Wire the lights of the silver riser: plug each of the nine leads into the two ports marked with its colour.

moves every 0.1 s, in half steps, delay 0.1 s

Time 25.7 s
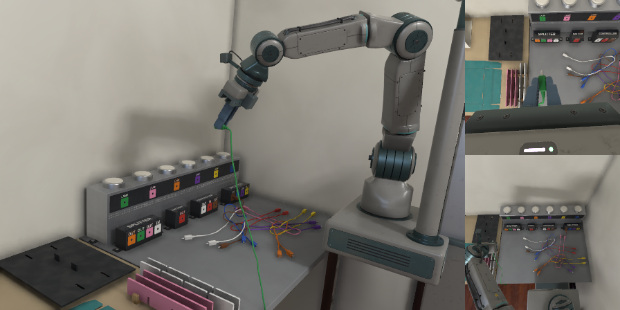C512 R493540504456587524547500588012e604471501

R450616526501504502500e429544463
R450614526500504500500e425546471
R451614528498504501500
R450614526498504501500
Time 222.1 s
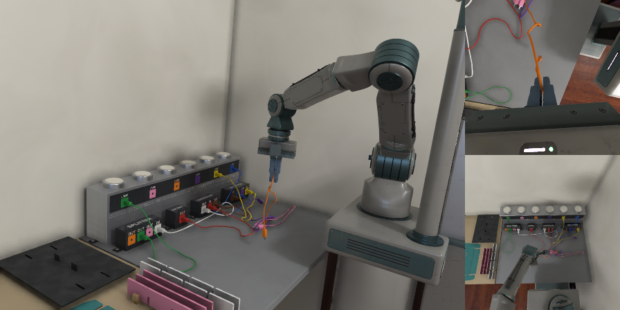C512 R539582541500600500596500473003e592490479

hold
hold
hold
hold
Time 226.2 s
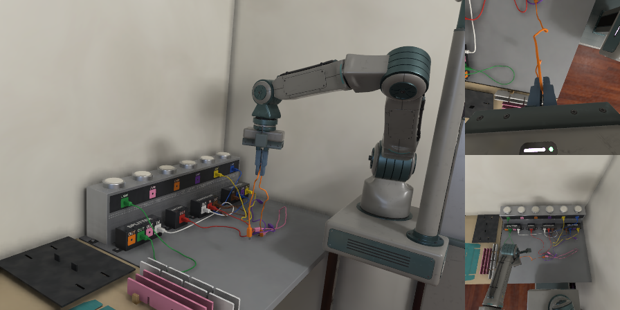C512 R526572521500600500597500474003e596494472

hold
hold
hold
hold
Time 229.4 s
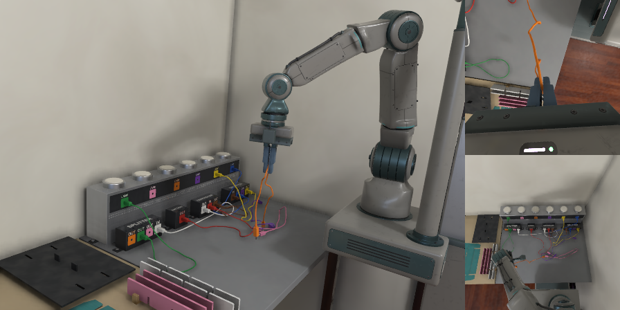C512 R530569510500600500595500470003e606466518

R521566478500510500500
R521566478500510500500
R516564477500510500500
R508564476500510500500
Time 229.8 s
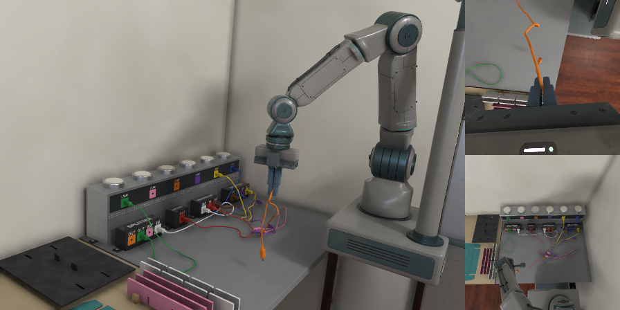C512 R535583505500600500593500464003e603468512

R496564473500510500500
R486562468500512500500
R475560466498514501500
R472562466498514501500
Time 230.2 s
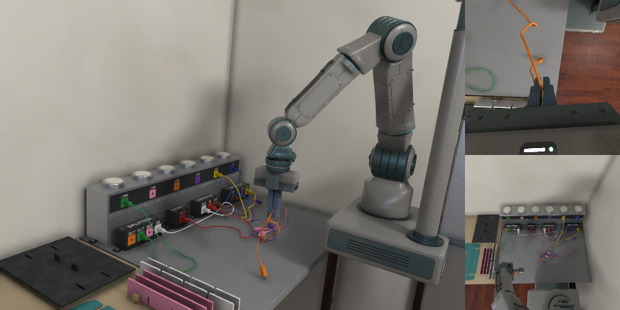C512 R535596499500600501590500456003e595474502

R470562467500512500500
R469562465500512500500e456550450
R469560465498512501500
R469558465498512501500
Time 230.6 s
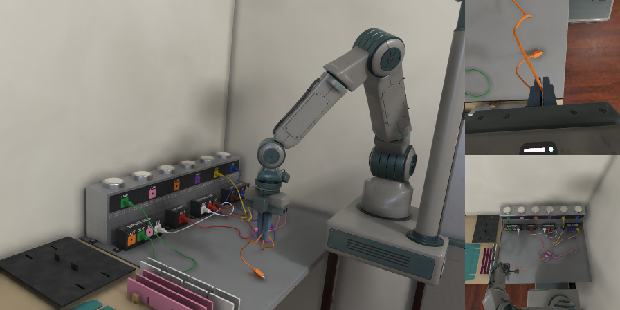C512 R528610492500600501585500448003e585484492

R470554467500510500500
R469550465500506500500
R466548465
R465548466498502501500
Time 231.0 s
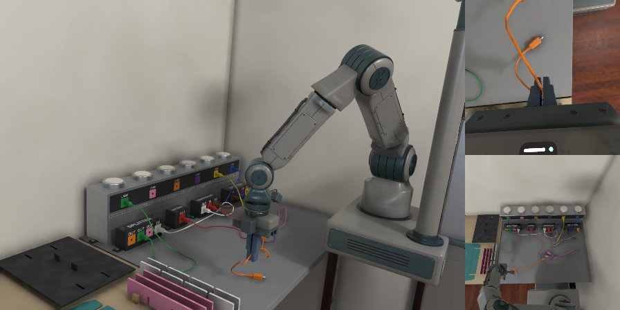C512 R522622484501600501582500442003e577494484

R466548468498504501500
R468546466
R469544468500502500500
R470544470500502500500
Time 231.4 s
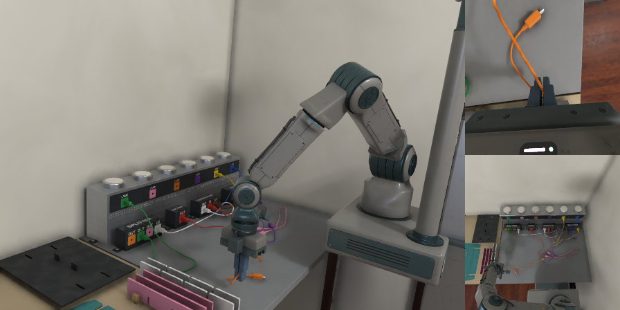C512 R515632477500600500580500440003e571505479

R476534475
R484522484499502503500
R494510492
hold
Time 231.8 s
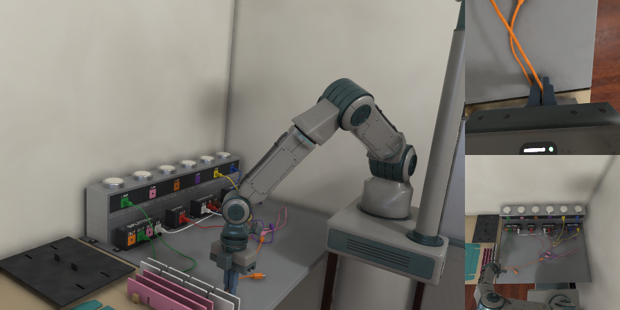C512 R509639472500600500579500439003e567514476

R499500498
hold
hold
hold
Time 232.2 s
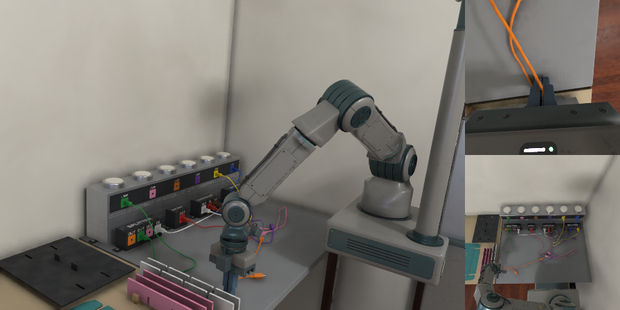C512 R509640472499600500579500439003e567514475

hold
hold
hold
R501500502500500500527
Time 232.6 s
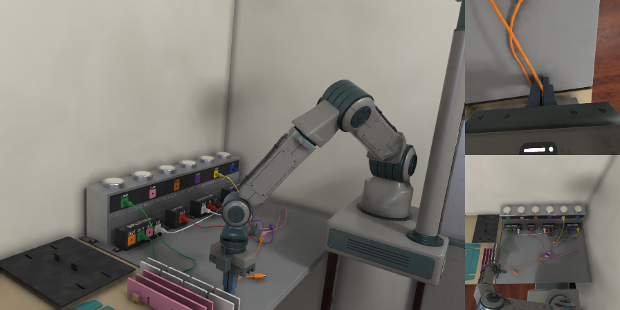C512 R509640472499600500579500439003e567514475

hold
hold
hold
R500498500
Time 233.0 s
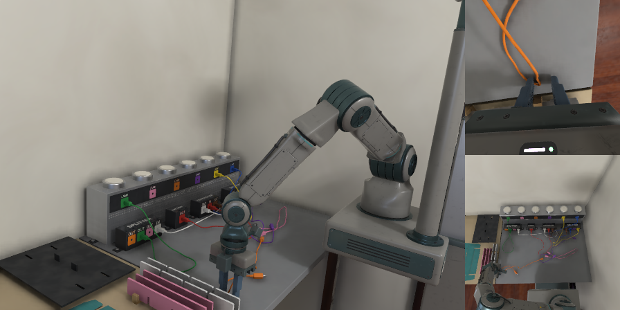C512 R509640472499600500579500439030e567514476

R498490497
R496480493
R498460497502506496500
R502442506507514493500
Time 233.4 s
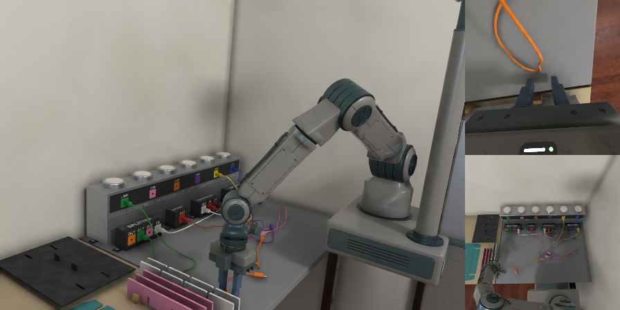C512 R509638471499600500579500439030e568513475

R516436528514526485500
R531444549521538478500
R540462567524546472500
R546484575525550466500
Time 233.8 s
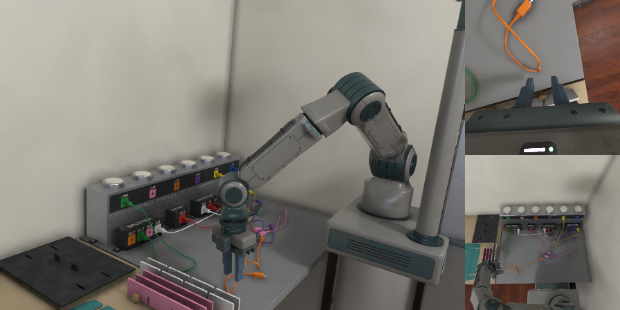C512 R512626476510599509567500426030e573510474

R548502574521550464500
R545512571517548464500e458542509
R535514556511540471500
R524514539507526478500
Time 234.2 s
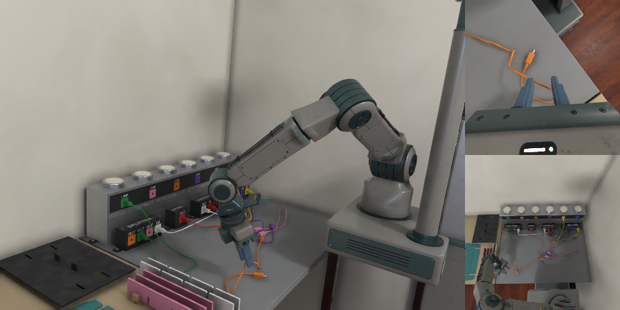C512 R521624491538591515536500407030e567515475

R512508518502514489500
R504502507
hold
hold
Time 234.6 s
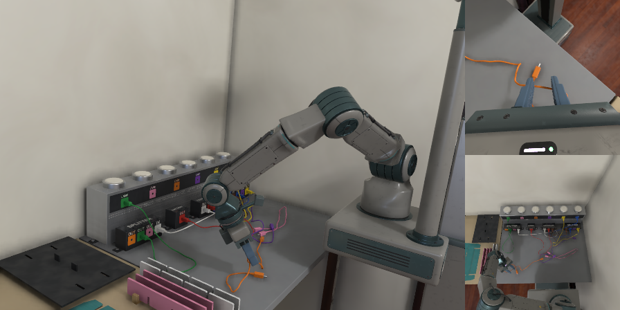C512 R525626497549587511523500403030e563519477

hold
hold
R505508504502510499500
R508516509502522499500
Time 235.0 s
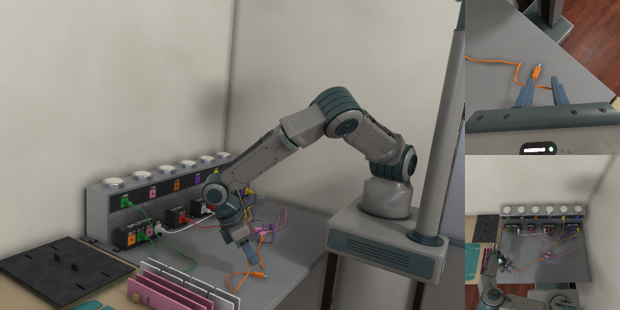C512 R525626497548587512524500403030e563519477

R511526517500536500500
R515532519498548501500
R516536520500550500500
R515538519500544500500
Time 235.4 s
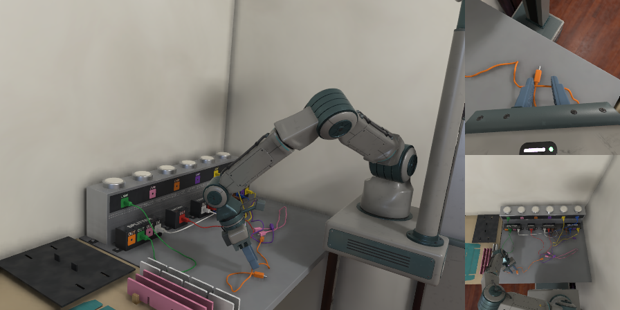C512 R527631499550587500500500400030e559520480

R512538511500528500500
R508534504500512500500
R504524499
R502516499500500500490
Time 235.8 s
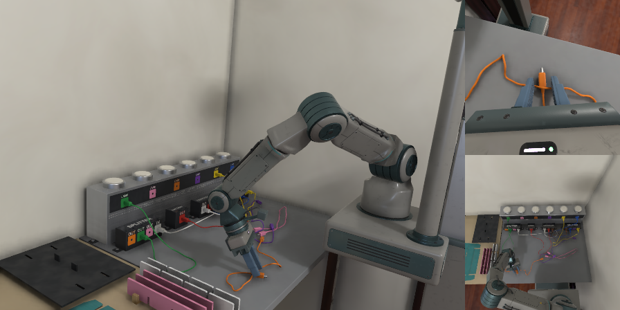C512 R530639502549586489478500403030e555523483

R501510502500500500490
R501508497498500501490
R501508497498500501490
R501508497498500501492
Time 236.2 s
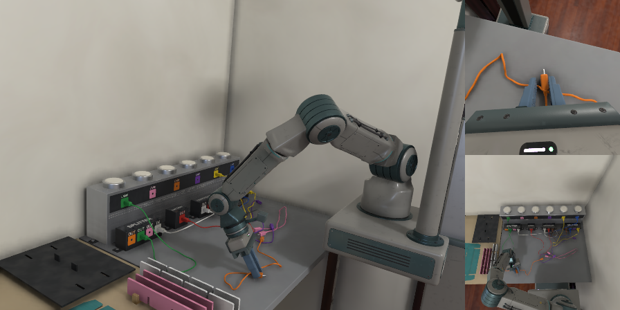C512 R530640502549586489477501403017e555524483

R501508494498498501494
R501506497498498501494
R501506497498498501494
R501504497500500500494
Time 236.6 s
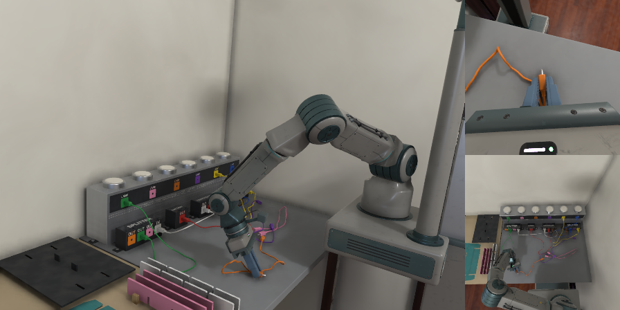C512 R530640502549587489477500403012e555524483

R501496497
R499482496498496501500
R492458498498486501500
R481438503500472500500
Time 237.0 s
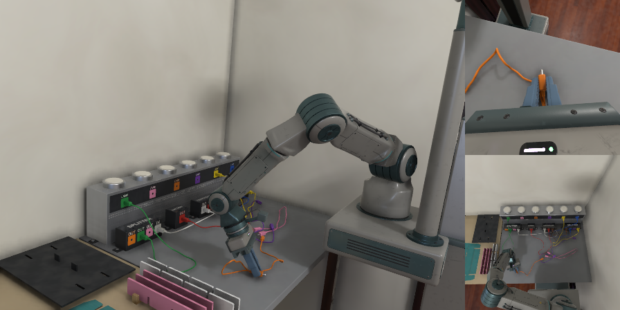C512 R530639502549587489478500403012e555523483

R467430508500456500500e519478489
R455432509500442500500e517486489
R449440510500434500500
R446448513501432502500
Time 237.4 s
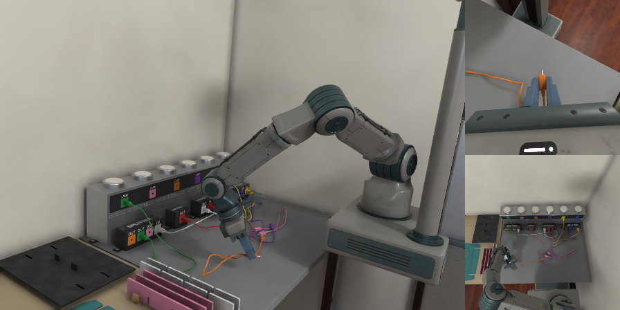C512 R523625503550587503507500400012e559518481

R444456514501432502500
R443464512501432502500
R443472512500432500500
R443476512500432500500
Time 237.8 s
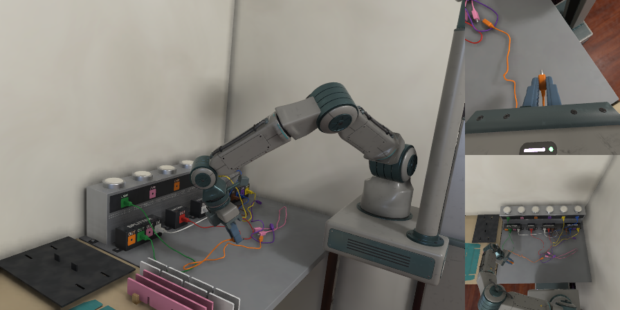C512 R511615506542587527554500416012e560517481

R440482514501432502500
R437488514501432502500
R437494514501432502500
R434496513501432502500
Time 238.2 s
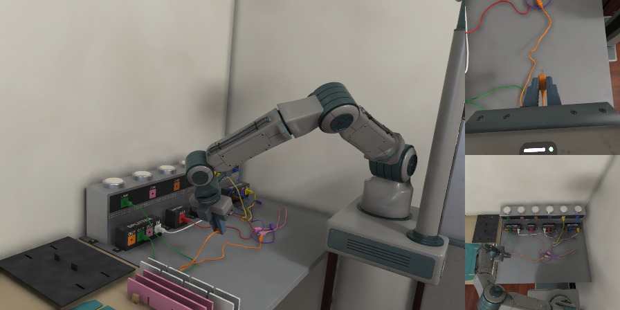C512 R499611508524587544588500452012e561516480

R432498514500432500500
R430502514500434500500
R426506516499434503500
R426508516499432503500
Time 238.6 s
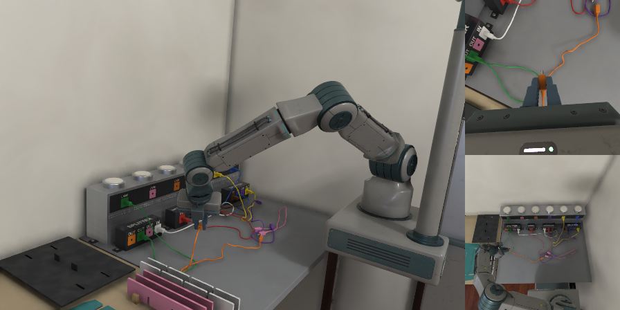C512 R484611511501586550600499500012e560516482

R422516517501432502500
R419528516500432500500
R417540517500434500500
R420548518498438501500
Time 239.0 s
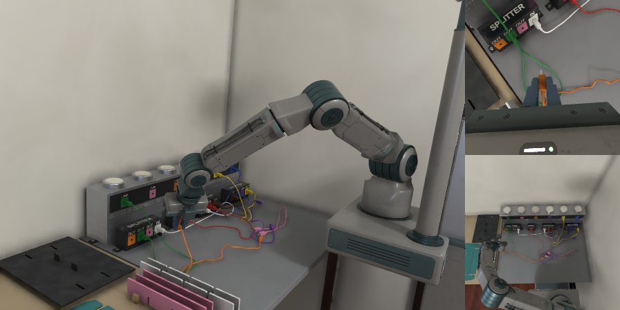C512 R468615514477586545588499547012e555516488

R426558516498446501500
R435560515498454501500
R452550511499468503500
R470532506499480503500
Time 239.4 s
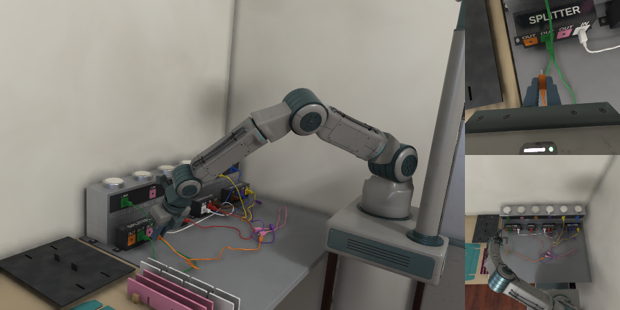C512 R452626517462587532562499578012e546523498

R487516502500490500500
hold
hold
hold
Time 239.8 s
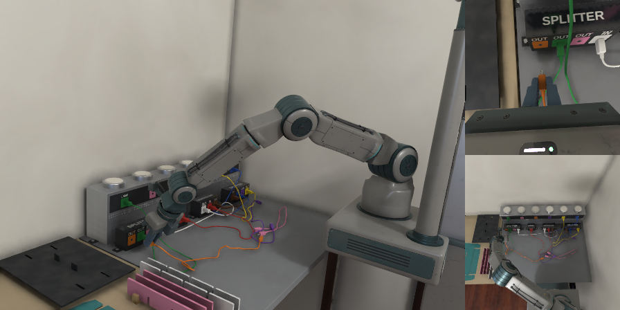C512 R448631518458587528554500584012e543526502

R491504508501500502500
R478510517502500503500
R464516525501502504500
R459516528502502506500
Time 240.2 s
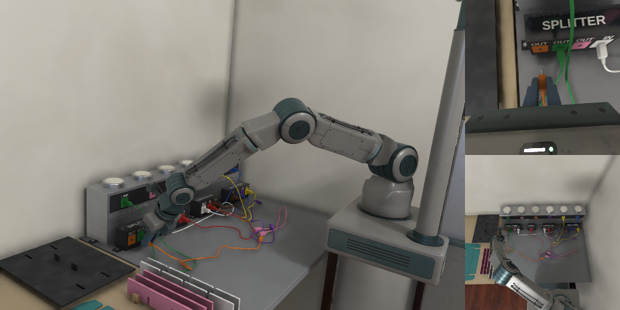C512 R445632520457586528555499584012e542528503

R462510526
R469502521
R475500517
R480500516
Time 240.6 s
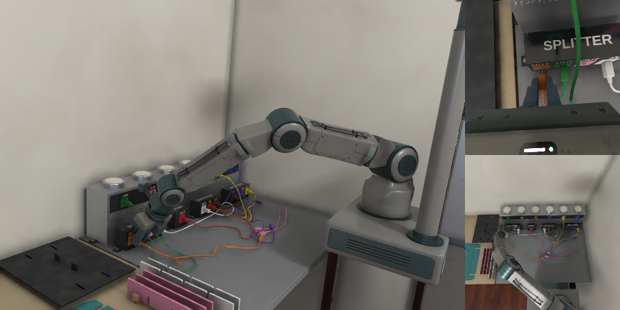C512 R438634525455585529555500583012e538536507

R483498514
R482498512
R483498511
R485498513
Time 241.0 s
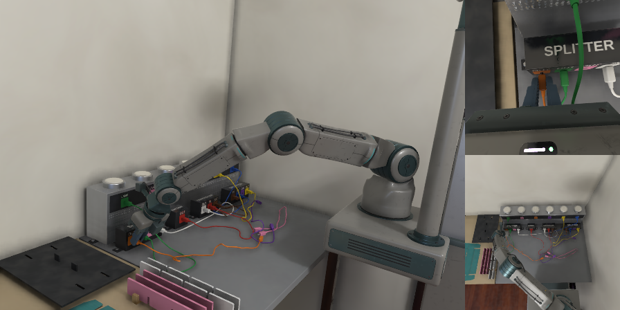C512 R436634526457585529555500583012e537538510

hold
hold
R483498514
R481498515
hold
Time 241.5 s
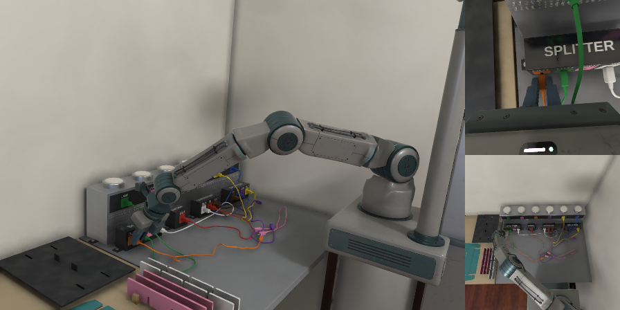C512 R436634526457586529555500583012e536538510

hold
R496498505
R503498501
R506498501
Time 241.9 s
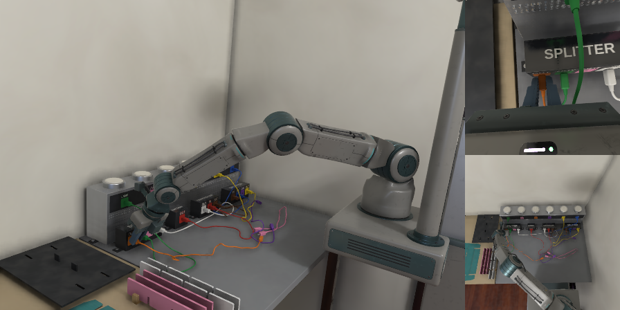C512 R435634527456585529555500584012e536538511

R506498501503500501518
hold
R504498499
hold
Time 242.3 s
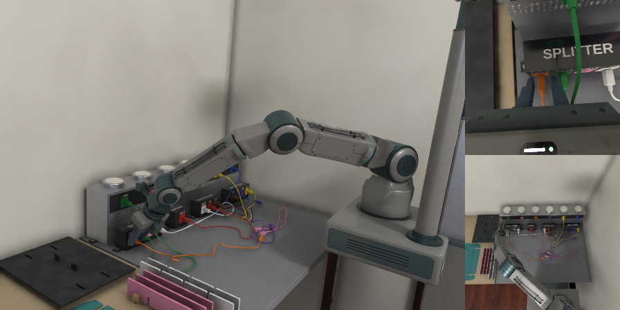C512 R436634527455584529555500584030e537537509

R501498497
R505490497
R511480495
R526464492500504500500
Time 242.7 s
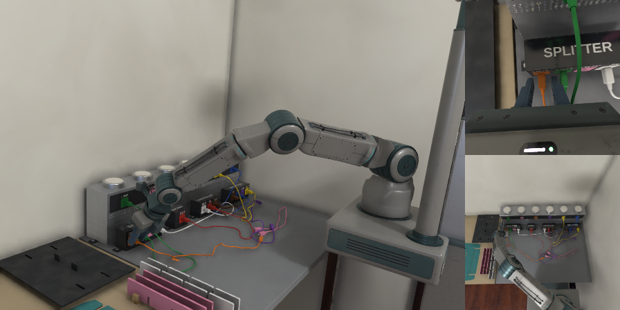C512 R436633526455584530555500584030e537537509

R546452493500508500500
R574450496499516498500
R595454505499524498500
R605460523499532498500
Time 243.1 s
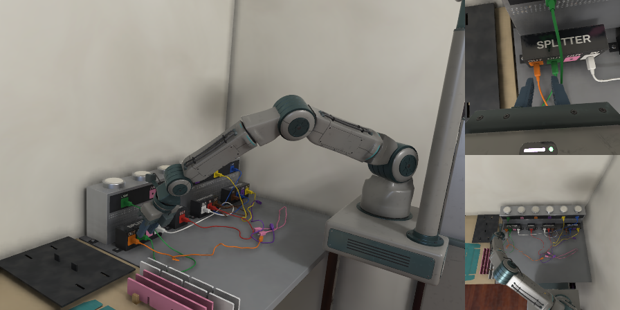C512 R446625524457585532560500580030e543524503

R606466539499538498500
R604474550499542498500
R606482554499544498500
R611488553499546498500
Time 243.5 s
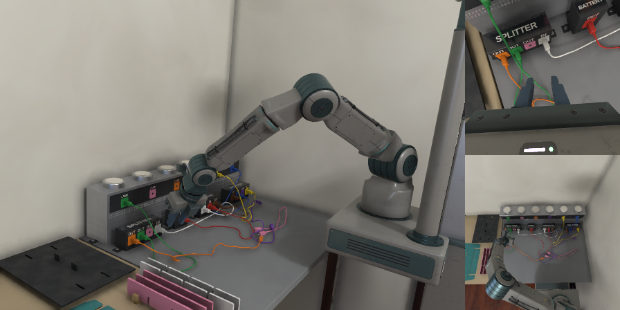C512 R468617531467585541578501563030e554511495

R616494550499544498500
R617500544499544498500
R617506541499542498500
R616510540501542497500
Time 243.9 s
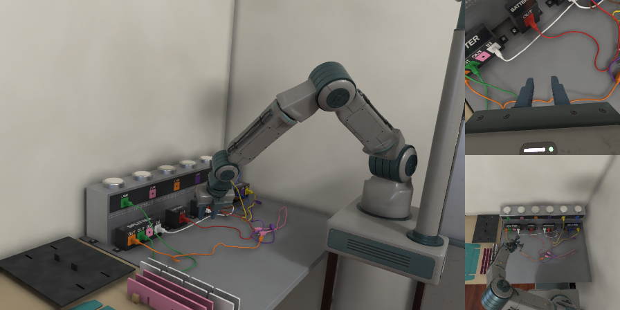C512 R491616541481586548594501535030e562504491

R616516540501542497500
R611522539499540498500
R607528536499538498500
R596532534499534498500
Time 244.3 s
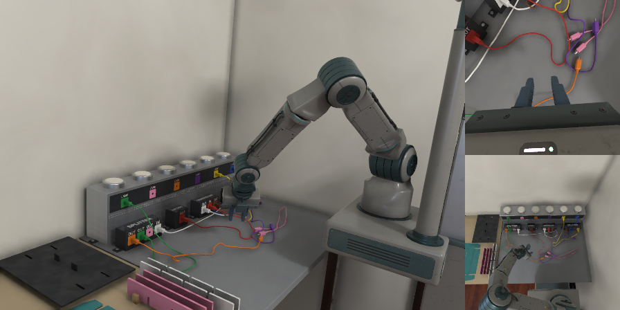C512 R516619550497586551600500506030e566501488

R581534527499528498500
R558528518500520500500
R538518513500514500500
R518510505
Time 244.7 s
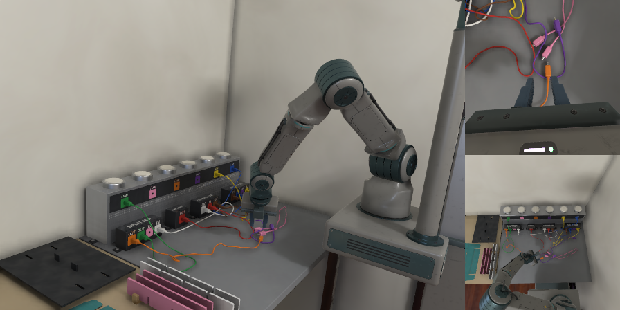C512 R533625555507586550599500486030e564503488

hold
R500500500
hold
R499500503500500500497
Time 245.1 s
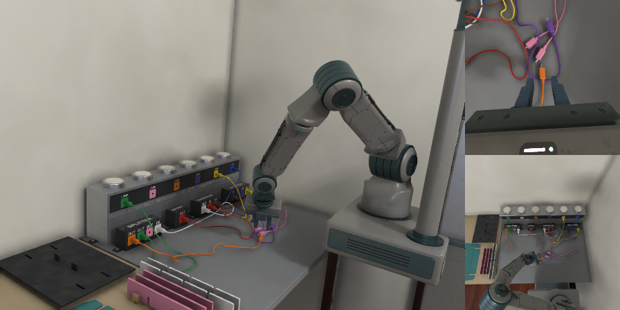C512 R535626556509586550598500483030e564504488

R501510509500502500500
R503520519500502500495
R504536531500504500500
R507546539500504500500
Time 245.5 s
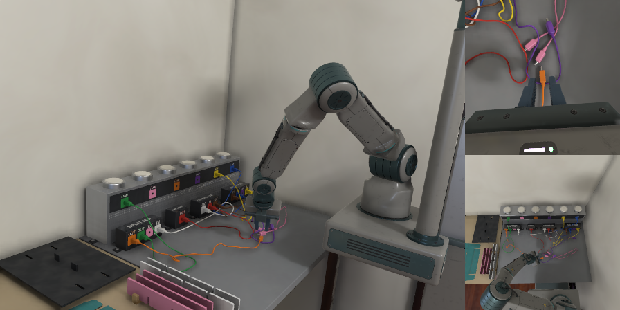C512 R535629559509586549598500482022e562505490

R506548530
R503540515500502500500
R501528497
R498516487
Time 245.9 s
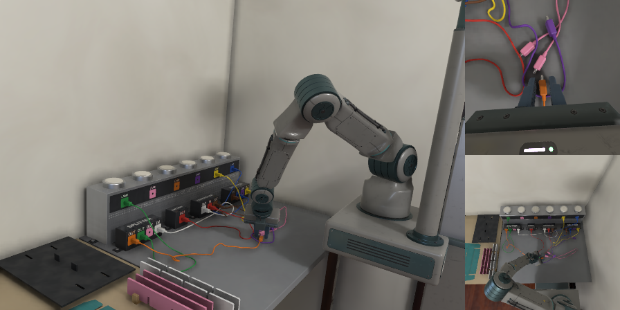C512 R536638564511586549598500479022e554513494

R497508485
R498506489
hold
hold
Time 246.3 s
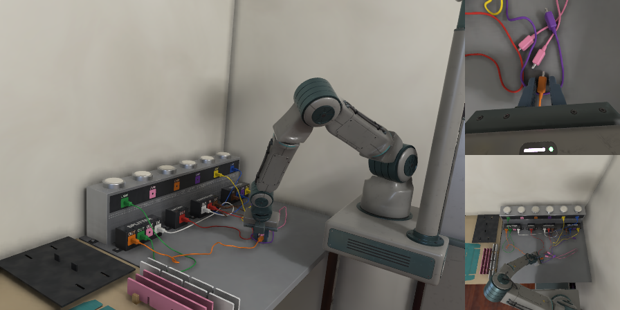C512 R536640562511586550598500479022e553515492

R498502497498500501478
R498500497
R498492497
R498478501500498500500
